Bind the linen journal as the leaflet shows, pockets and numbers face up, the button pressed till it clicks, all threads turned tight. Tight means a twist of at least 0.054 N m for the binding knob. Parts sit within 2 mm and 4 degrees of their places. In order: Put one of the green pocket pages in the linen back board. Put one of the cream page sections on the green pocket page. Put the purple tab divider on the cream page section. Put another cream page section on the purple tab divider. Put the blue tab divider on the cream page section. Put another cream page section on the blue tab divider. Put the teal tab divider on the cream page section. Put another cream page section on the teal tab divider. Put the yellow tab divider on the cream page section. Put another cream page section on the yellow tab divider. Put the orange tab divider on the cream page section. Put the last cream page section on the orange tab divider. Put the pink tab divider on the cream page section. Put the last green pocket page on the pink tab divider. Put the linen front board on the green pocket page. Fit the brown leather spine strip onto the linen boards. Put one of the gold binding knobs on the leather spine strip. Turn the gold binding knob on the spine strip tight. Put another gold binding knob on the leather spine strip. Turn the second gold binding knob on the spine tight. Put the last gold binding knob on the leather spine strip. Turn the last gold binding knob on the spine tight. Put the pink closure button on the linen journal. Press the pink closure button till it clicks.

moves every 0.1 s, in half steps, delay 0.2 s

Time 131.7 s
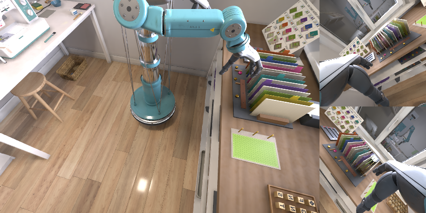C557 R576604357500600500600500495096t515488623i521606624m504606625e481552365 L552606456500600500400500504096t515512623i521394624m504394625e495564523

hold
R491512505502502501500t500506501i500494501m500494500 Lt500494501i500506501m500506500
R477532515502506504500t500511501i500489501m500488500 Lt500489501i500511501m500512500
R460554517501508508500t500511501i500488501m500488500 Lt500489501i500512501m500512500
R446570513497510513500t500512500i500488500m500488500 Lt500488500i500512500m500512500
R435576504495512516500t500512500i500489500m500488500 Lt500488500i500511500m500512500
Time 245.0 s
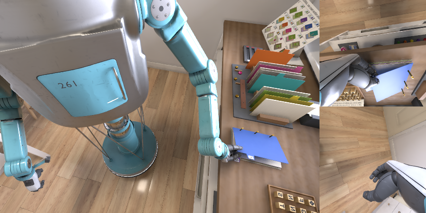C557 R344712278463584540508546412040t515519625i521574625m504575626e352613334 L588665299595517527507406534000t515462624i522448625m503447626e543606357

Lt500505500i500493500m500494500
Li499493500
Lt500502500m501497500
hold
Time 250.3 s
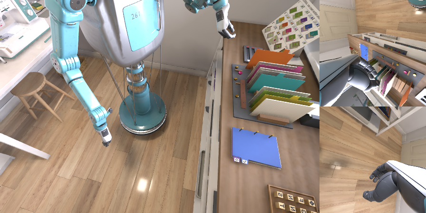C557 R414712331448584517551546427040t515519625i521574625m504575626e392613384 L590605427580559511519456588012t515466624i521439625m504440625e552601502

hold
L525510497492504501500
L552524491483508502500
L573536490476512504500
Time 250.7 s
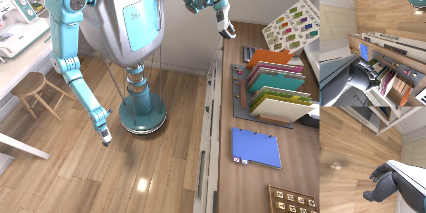C557 R414712331448584517551546427040t515519625i521574625m504575626e392613384 L590605427580559511520457588012t515466624i521439625m504440625e552601501

L590542488471514504500
L597546486466516503500e488500518
L598546487466516503500e496500505
L597548489465516505500e509496492
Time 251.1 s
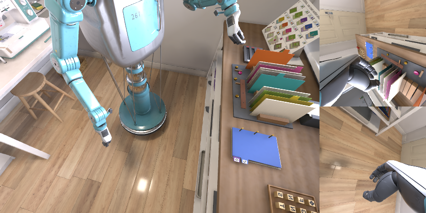C557 R414712331448584517551546427040t515519625i521574625m504575626e392613384 L607613424578562493529474592012t515466624i521439625m504440625e550600508

L598548487466514503500e520496475
L595550488466512503500e524504452
L591550487469512503500e525510428
L573544487473512501500e525506419
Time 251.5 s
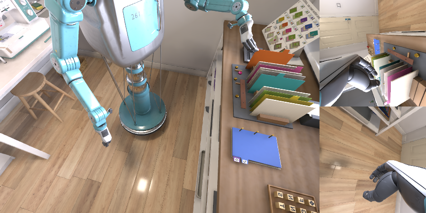C557 R414712331448584517551546427040t515519625i521574625m504575626e392613384 L630625420573559466541502591012t515466624i521439625m504440625e553599503

L551536488479510501500
L526522493487504500500
L508508496
hold
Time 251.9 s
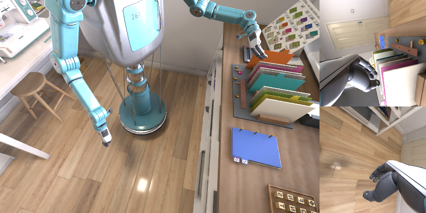C557 R414712331448584517551546427040t515519625i521574625m504575626e392613384 L642632417570554452547516587012t515466624i521439625m504440625e557600490

hold
hold
hold
L498500499
L500500497
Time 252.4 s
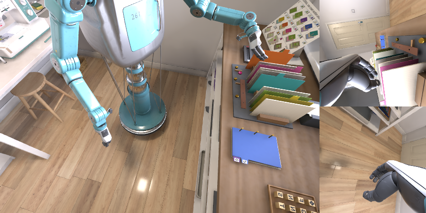C557 R414712331448584517551546427040t515519625i521574625m504575626e392613384 L642633417570553452546517587012t515466624i521439625m504440625e558600488

hold
hold
hold
L498518496503500500500
L498534493
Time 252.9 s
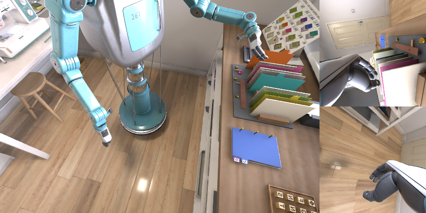C557 R414712331448584517551546427040t515519625i521574625m504575626e392613384 L642633417570553453546517587012t515466624i521439625m504440625e558600488

L499536494503500500500
L500532497
L500526500
L500522500
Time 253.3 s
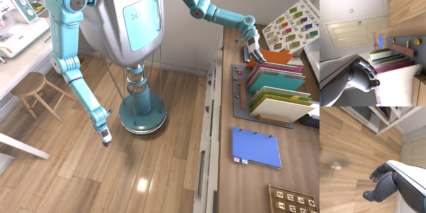C557 R414712331448584517551546427040t515519625i521574625m504575626e392613384 L642638416570554453546515587012t515466624i521439625m504440625e557600485

L500514500
hold
hold
Lt500498501i500501501m501503500
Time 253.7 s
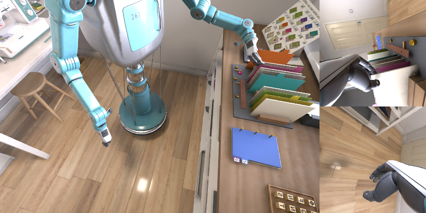C557 R414712331448584517551546427040t515519625i521574625m504575626e392613384 L642642416570553453546515587012t515466624i521439625m504439625e558600483

Lt500496501i500504501m501505500
Lt500495500i500505500m500506500
Lt500494500i500507500m500505500
Lt500494500i500507500m500505500
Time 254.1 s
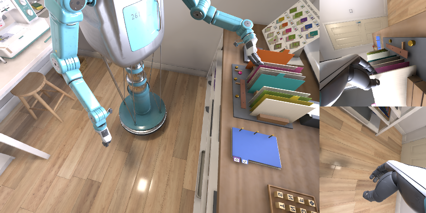C557 R414712331448584517551546427040t515519625i521574625m504575626e392613384 L642643416570554453546515587007t515464625i521441626m504443625e558601483

Lt500498499i500502499m500501499
Lt501487495i499508496m500504497
Lt503475488i499514492m500508495
L500500500t504468484i498519490m501511495
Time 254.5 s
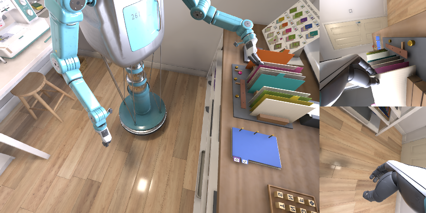C557 R414712331448584517551546427040t515519625i521574625m504575626e392613384 L642643416570554454546515587001t515462625i521446626m504446626e558601483

L500498500t504470484m501511494
L500486500503498500500t503471485i497520490m501512494
L500474500506494499500
L497472497510484498500
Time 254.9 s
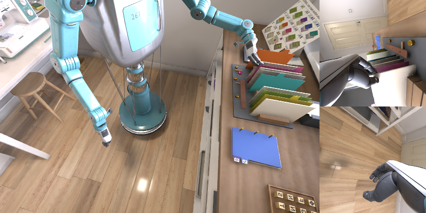C557 R414712331448584517551546427040t515519625i521574625m504575626e392613384 L642642416571554455546514588000t516459624i523446625m504446625e557601483

L497472495515476494500
L496470492518474494500
L496462492515474494500
L497436495508482496500
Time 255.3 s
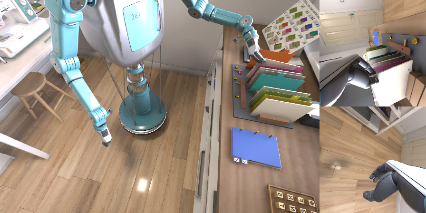C557 R414712331448584517551546427040t515519625i521574625m504575626e392613384 L642637416577556469534504594000t515459624i520447625m503446625e555602489

L498408499
L502396501
L502398501
L502398501
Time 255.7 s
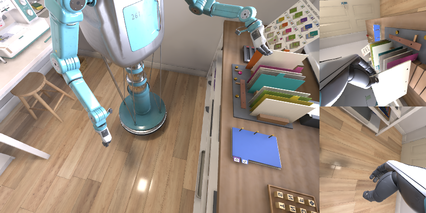C557 R414712331448584517551546427040t515519625i521574625m504575626e392613384 L641619415581556481524498597000t515459624i520447625m503447625e558598495

L498398499
L491400498504498498500
L480408496511496499500
L446434490520494498500
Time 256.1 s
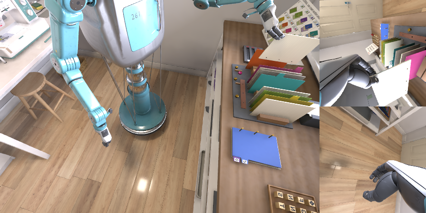C557 R414712331448584517551546427040t515519625i521574625m504575626e392613384 L641596415581556482524497597000t515459624i520447625m503447625e564591495

L416462486527492499500
L402480484533490498500
L399488485533490498500
L399496485531488497500
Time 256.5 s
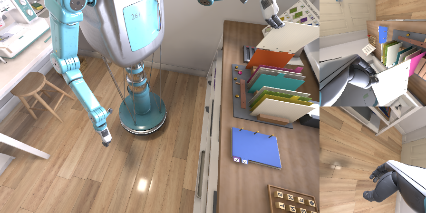C557 R414712331448584517551546427040t515519625i521574625m504575626e392613384 L628587414582557495519482596000t515459624i520447625m503447625e567587494

L403500486530490498500
L420500487526492500500
L442500489518494500500
L468502495511496499500
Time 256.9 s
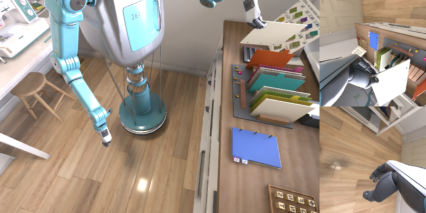C557 R414712331448584517551546427040t515519625i521574625m504575626e392613384 L605585411583554515510459590000t515459624i520447625m503447625e569586483

hold
hold
hold
hold
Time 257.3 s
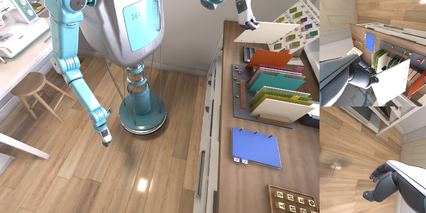C557 R414712331448584517551546427040t515519625i521574625m504575626e392613384 L601585411583553519509454588000t515459624i520447625m503447625e569586480

hold
B502498498
B507492492
L500500497 B513485484
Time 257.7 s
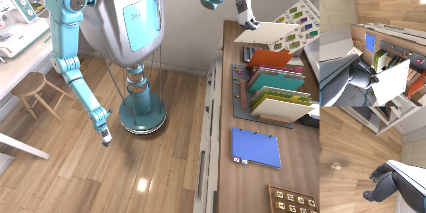C557 R414712331448584517551546427040t515519625i521574625m504575626e392613384 L601585411583553519509454588000t515459624i520447625m503447625e569586480

B519477476
B525470468
B530464461
Lt502471485i500519491 B534458456
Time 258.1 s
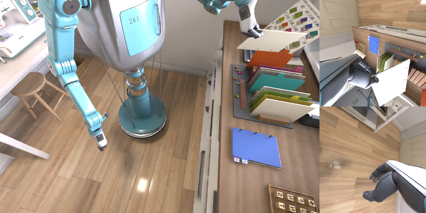C557 R408712324449584519546546424040t515519625i521574625m504575626e390613379 L599586392584553514514454588000t515459624i520447625m503447625e571586466

B537454452
B539451449
B540450447
B540449446
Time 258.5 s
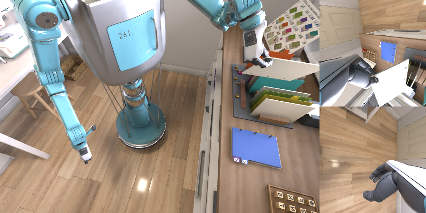C557 R391712307452584527535546418040t515519625i521574625m504575626e381613365 L590586347585553502526454585000t515459624i519447625m503447625e573586427

B540450447
B538453450
B535456454
B532461459
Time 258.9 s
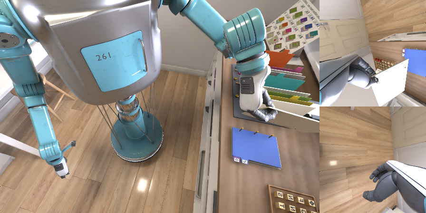C557 R368712291458584534521546414040t515519625i521574625m504575626e368613349 L571586297584553488540454579000t515459624i519447625m503447625e567586378

B528467464
B522473471
B516480479
B510488487
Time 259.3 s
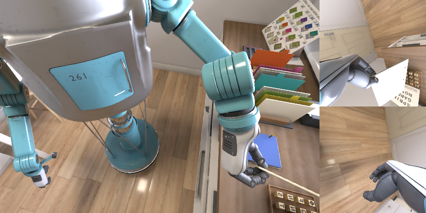C557 R349712281462584539510546412040t515519625i521574625m504575626e356613339 L552586262582553478550454574000t515459624i519447625m503447625e557586341

B504495494
hold
hold
hold
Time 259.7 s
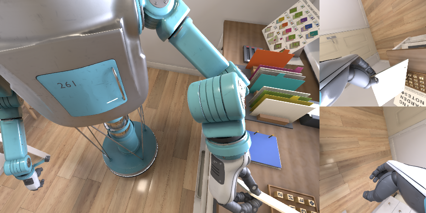C557 R344712279463584541507546412040t515519625i521574625m504575626e351613335 L546586253581553475552454572000t515459624i519447625m503447625e553586329

hold
L510524510508498496500
L518552525518496491500t501471485i501519491
L526576534526496487500
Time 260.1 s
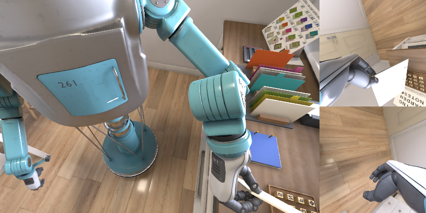C557 R344712279463584541507546412040t515519625i521574625m504575626e352613336 L546586254581553475552454572000t515459624i519447625m503447625e553586329

L531588541531494484500
L534594543534494484500
L534596543534494484500
L534596543532492483500
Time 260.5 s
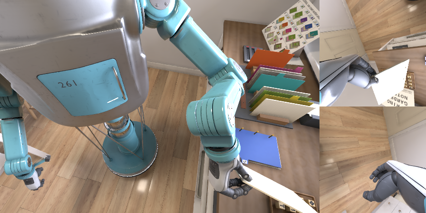C557 R344712279463584541507546411040t515519625i521574625m504575626e352613336 L552603262587548489544435562000t515459624i520447625m503447625e554588335

L534596543532494483500
L534596543534494484500i499518492
L536598545533494485500
L536596545533494485500
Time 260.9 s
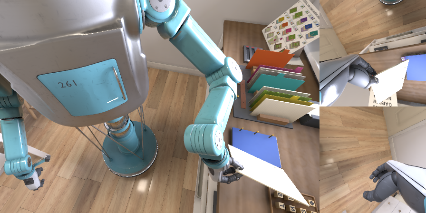C557 R344712279463584541507546411040t515519625i521574625m504575626e352613336 L561626273593536506530415543000t515459624i521447625m503447625e553592341

L536596545534494484500t501469484i498515492
L536594545532494483500
L537590543530494486500i496513494
L534574538526494487500i494509496
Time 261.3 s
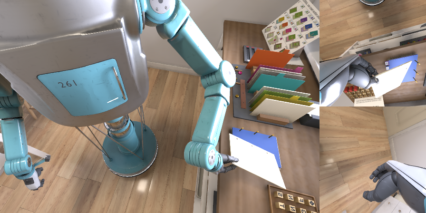C557 R344712279463584541507546411040t515519625i521574625m504575626e352613336 L570647284596521518517404521000t514461624i526450624m504446625e550597342

L527554527519496492500
L514528514511500496500t504469484i498515493
hold
L500500500500500500500
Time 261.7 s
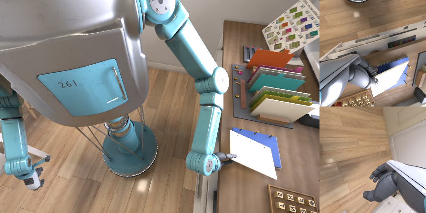C557 R344712279463584541507546411040t515519625i521574625m504575626e352613336 L575658290596512524511401507000t513460624i522447625m503447625e546600340

hold
L500498500498500499500
L506494505495498493500
L515490510490494487500
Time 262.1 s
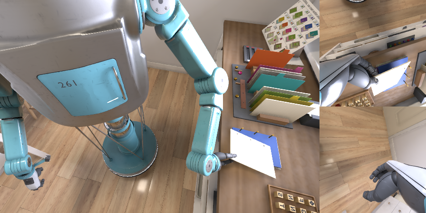C557 R344712279463584541507546411040t515519625i521574625m504575626e352613336 L575659290596512524511401507000t514460624i524448625m504447625e546600340

L521488512487492484500t505468484
L521488515487492481500
L521486515487492481500
L524486515487492481500
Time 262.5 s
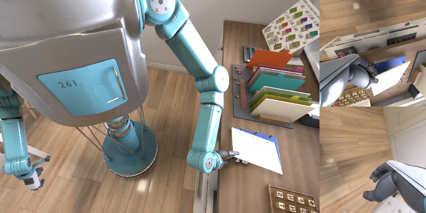C557 R344712279463584541507546411040t515519625i521574625m504575626e352613336 L579656293596503528499401516000t514460624i524448625m504447625e547600343

L535492521490494487500
L540500527496498492500
L528516520498500496500
L512528507
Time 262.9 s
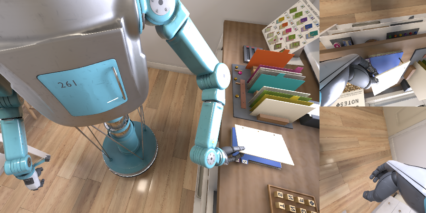C557 R344712279463584541507546411040t515519625i521574625m504575626e352613336 L585654297595497532489403522000t514460624i524448625m504447625e548599345

L502520501t506468484m501512494
L500506500
hold
hold
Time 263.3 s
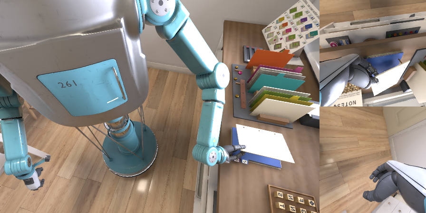C557 R344712279463584541507546411040t515519625i521574625m504575626e352613336 L588658299595496532488403523000t514460624i524448625m502447625e548600346

hold
hold
Lt506467483i496516492
L500500503
hold
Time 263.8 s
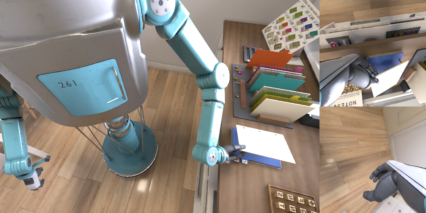C557 R344712279463584541507546411040t515519625i521574625m504575626e352613336 L588658298595496532488403523000t514460624i524448625m502447625e548600346

Lt507468483i503515493m503510494
hold
hold
L500500500502500501500
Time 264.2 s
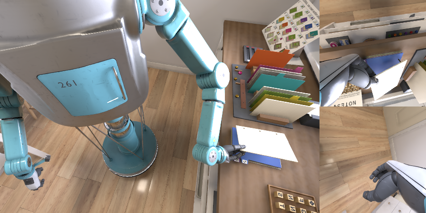C557 R344712279463584541507546411040t515519625i521574625m504575626e352613336 L588658299595496532488403523000t514460624i517448624m503448624e548600346

L500502500505500504500
L502502501506500505500
L502502501507500504500
L502502501507500504500
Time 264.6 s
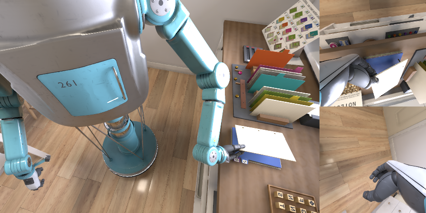C557 R344712279463584541507546411040t515519625i521574625m504575626e352613336 L588658299595497532489403521000t516460624i520447625m505447624e548600346

L500502500506500505500
L500504500505500504500
L500506503506500502500
L499510502
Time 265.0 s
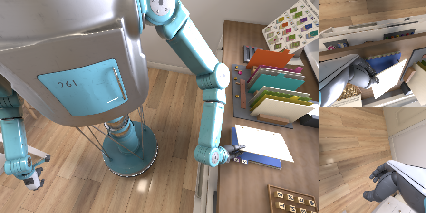C557 R344712279463584541507546411040t515519625i521574625m504575626e352613336 L588659299595498531493402516000t516460624i520447625m505447624e548600345

L500512500502500501500
L500514500
L498514499
L499510502494500501500
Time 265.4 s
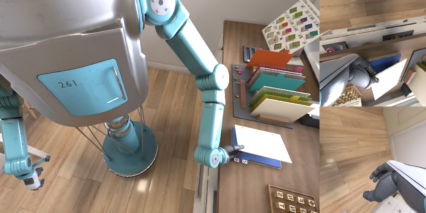C557 R344712279463584541507546411040t515519625i521574625m504575626e352613336 L588661299595499531495401513000t516460624i520447625m505447624e547600344

L500506503487500503500
L502504504486500504500
L502504504488500506500
L502504504491502508500
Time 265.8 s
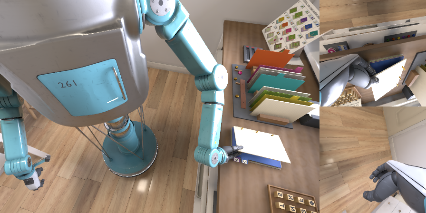C557 R344712279463584541507546411040t515519625i521574625m504575626e352613336 L588663299595502531496402518000t516459624i520447625m505447624e547601345

L502502504492502509500
L503502503495502506500
hold
L502500501
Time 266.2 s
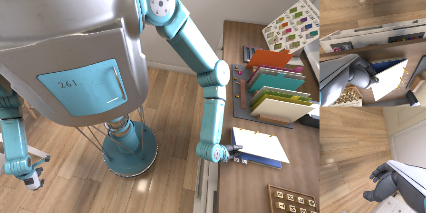C557 R344712279463584541507546411040t515519625i521574625m504575626e352613336 L588664300595510530502403525000t516459624i520447625m505447624e550599350

hold
Lt503476489i500513495m499508496
Lt501491497i500504499m500503499
Lt500501500i499500500m501500500
Lt500501500i499499500m501499500
Lt500501500i500498500m500498500
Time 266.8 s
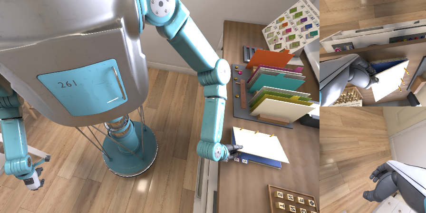C557 R344712279463584541507546411040t515519625i521574625m504575626e352613336 L588664300595510529503403526000t516461624i521446625m505446625e550599350

Lt500501500i500497500m500497500
Lt500503499i500496499m500496499
hold
Lt500502500
